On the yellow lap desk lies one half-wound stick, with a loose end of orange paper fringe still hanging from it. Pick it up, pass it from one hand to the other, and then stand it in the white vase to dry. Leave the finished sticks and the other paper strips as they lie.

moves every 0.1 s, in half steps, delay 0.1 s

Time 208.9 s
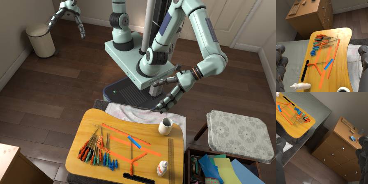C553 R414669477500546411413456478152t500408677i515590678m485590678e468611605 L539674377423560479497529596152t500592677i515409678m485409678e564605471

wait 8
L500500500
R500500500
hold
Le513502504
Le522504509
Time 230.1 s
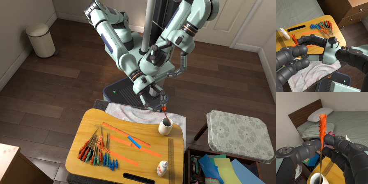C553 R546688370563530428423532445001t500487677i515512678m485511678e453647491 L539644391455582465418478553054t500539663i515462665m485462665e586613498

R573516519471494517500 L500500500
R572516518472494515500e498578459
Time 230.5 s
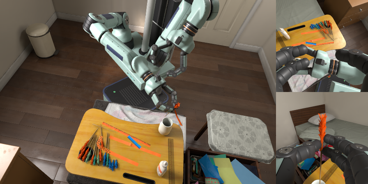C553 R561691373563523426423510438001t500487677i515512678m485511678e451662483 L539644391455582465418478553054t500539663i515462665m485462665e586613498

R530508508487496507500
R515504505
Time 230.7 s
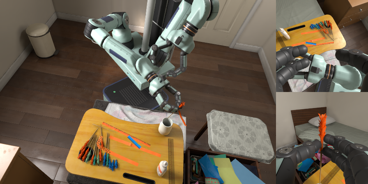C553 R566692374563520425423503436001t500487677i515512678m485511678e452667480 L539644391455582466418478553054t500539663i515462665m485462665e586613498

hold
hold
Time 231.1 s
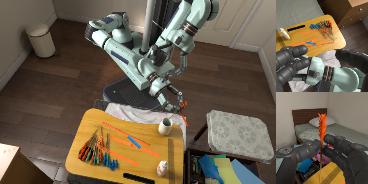C553 R568693375564519425424500435001t500487677i515512678m485511678e452668479 L539644391455582465418478553054t500539663i515462665m485462665e586613498

R500508500
R500520500
R498538499
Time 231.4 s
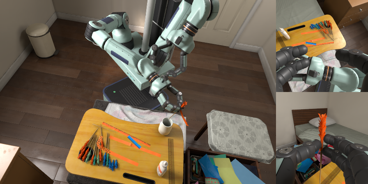C553 R568693375564519425424500435001t500487677i515512678m485511678e452669479 L539644391455582465418478553054t500539663i515462665m485462665e586613498

R497552501
R499564502
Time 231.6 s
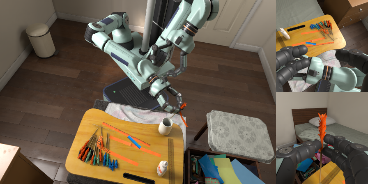C553 R567697375564520425424500435001t500487677i515512678m485511678e451672478 L539644391455582465418478553054t500539663i515462665m485462665e586613498

R499570502
R498570499
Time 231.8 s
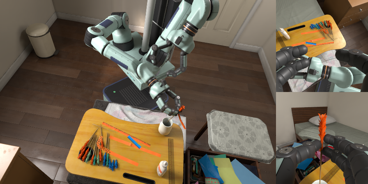C553 R567703375564520425424500435001t500487677i515512678m485511678e450678477 L539644391455582465418478553054t500539663i515462665m485462665e586613498

R498568499
R499560502
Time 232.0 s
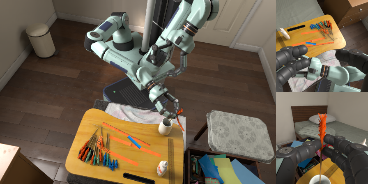C553 R567711375564520425424500435001t500487677i515512678m485511678e449685475 L539644391455582465418478553054t500539663i515462665m485462665e586613498

R499550502
R499536502
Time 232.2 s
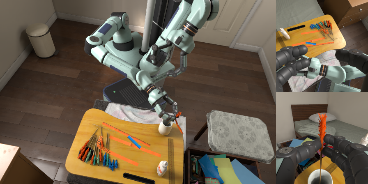C553 R567718375564519425424500435001t500487677i515512678m485511678e448691474 L539644391455582465418478553054t500539663i515462665m485462665e586613498

R500528500
R500516500
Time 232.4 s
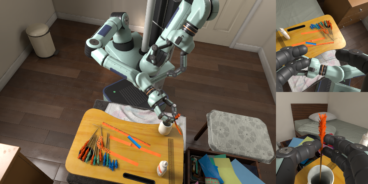C553 R567722375564519425424500435001t500487677i515512678m485511678e448695474 L539644391455582465418478553054t500539663i515462665m485462665e586613498

R500510500
hold
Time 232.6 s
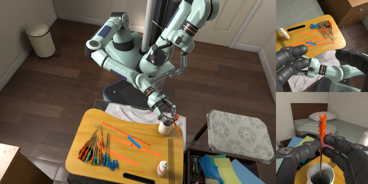C553 R567724375564519425424500435001t500487677i515512678m485511678e448697474 L539644391455582465418478553054t500539663i515462665m485462665e586613498

hold
R500500500
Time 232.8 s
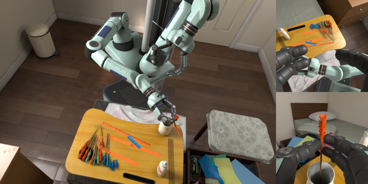C553 R567724375564519425424500435001t500487677i515512678m485511678e448698474 L539644391455582465418478553054t500539663i515462665m485462665e586613498

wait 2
Rt500508497i500495498m500496498
Rt500500498i500501499m500502499
Rt500492499i500508500m500509500
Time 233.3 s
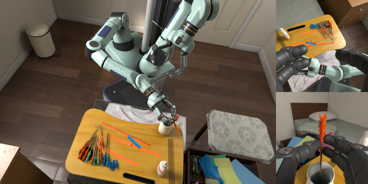C553 R567724375564519425424500435002t500487677i515512678m485511678e448698474 L539644391455582465418478553054t500539663i515462665m485462665e586613498

Rt500489500i500510500m500511500
Rt500490500i500509500
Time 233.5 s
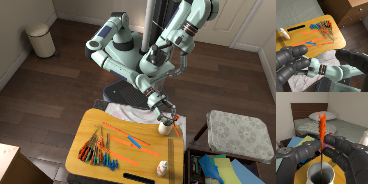C553 R567724375564519425424500435006t500485676i515514678m485514678e448698474 L539644391455582465418478553054t500539663i515462665m485462665e586613498

Ri500505500
Rt500498500
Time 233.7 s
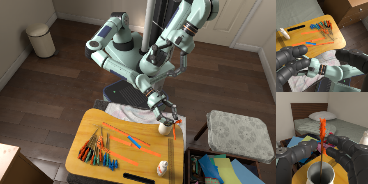C553 R567724375564519425424500435021t500478677i515521678m485521678e448698474 L539644391455582465418478553054t500539663i515462665m485462665e586613498

hold
R498498504t500496500i500504500m500504500
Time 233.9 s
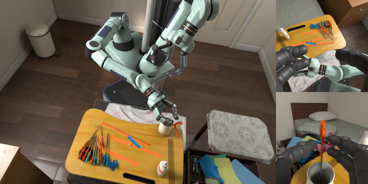C553 R567724375564519425424500435024t500476676i515523678m485523678e448698474 L539644391455582465418478553054t500539663i515462665m485462665e586613498

R494496508t500493500i500507500m500507500
R486494515t500490500i500510500m500510500
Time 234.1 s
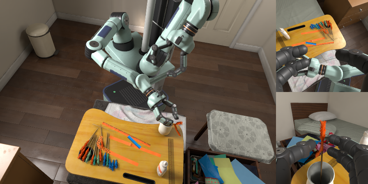C553 R567724375564519425424500435026t500475676i515523678m485523678e448698474 L539644391455582465418478553054t500539663i515462665m485462665e586613498

R478490527t500489500i500511500m500511500e467504513
R468484538t500489500i500512500m500512500e458498517
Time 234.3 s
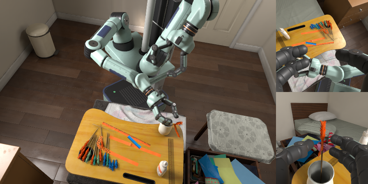C553 R566724377564519425424500435037t500469676i515529678m485529678e446697475 L539644391455582466418478553054t500539663i515462665m485462665e586613498

R460478549t500489500i500512500m500512500e445486526
R452470556t500489500i500512500m500512500e439472532
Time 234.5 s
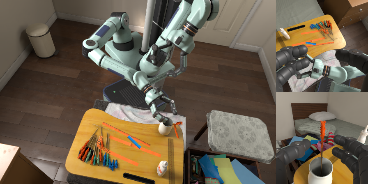C553 R562722381564519425424500435051t500462676i515536678m485536678e442698476 L539644391455582466418478553054t500539663i515462665m485462665e586613498

R447464561500500500500t500491500i500509500m500509500
R448462559
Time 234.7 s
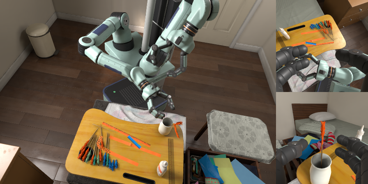C553 R557719386564519425424500435065t500456676i515543678m485543678e435695480 L539644391455582466418478553054t500539663i515462665m485462665e586613498

R454464553
R464470540
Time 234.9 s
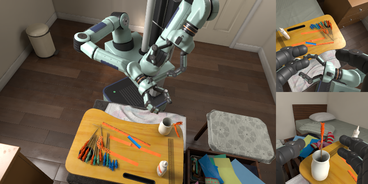C553 R552715393563519425424500435074t500451676i515547678m485547678e429691484 L539644391455582466418478553054t500539663i515462665m485462665e586613498

R477480529
R488490516
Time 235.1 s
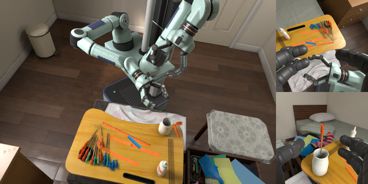C553 R548712397563519425424500435075t500450676i515548678m485548678e424688488 L539644391455582466418478553054t500539663i515462665m485462665e586613498

R495496506
hold
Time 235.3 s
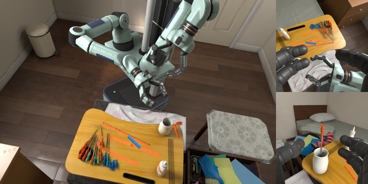C553 R546711399563519425424500435075t500450676i515548678m485548678e422686489 L539644391455582466418478553054t500539663i515462665m485462665e586613498

hold
hold
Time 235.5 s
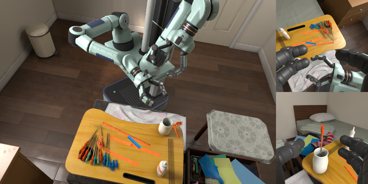C553 R546711400564519425424500435075t500450676i515548678m485548678e422686489 L539644391455582465418478553054t500539663i515462665m485462665e586613498

hold
hold
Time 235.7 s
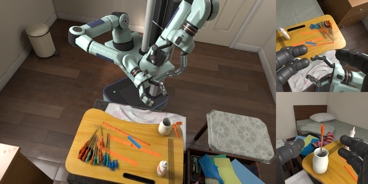C553 R546711400564519425424500435075t500450676i515548678m485548678e422686489 L539644391455582465418478553054t500539663i515462665m485462665e586613498

hold
hold
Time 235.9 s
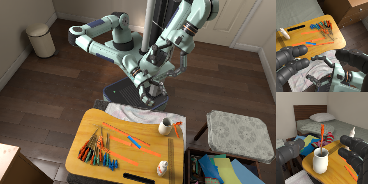C553 R546711400564519425424500435075t500450676i515548678m485548678e422686489 L539644391455582465418478553054t500539663i515462665m485462665e586613498

hold
hold
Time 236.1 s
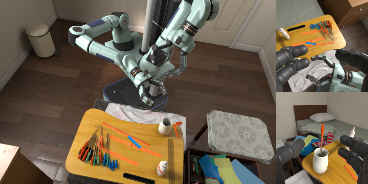C553 R546711399564519425424500435075t500450676i515548678m485548678e422686489 L539644391455582465418478553054t500539663i515462665m485462665e586613498

done
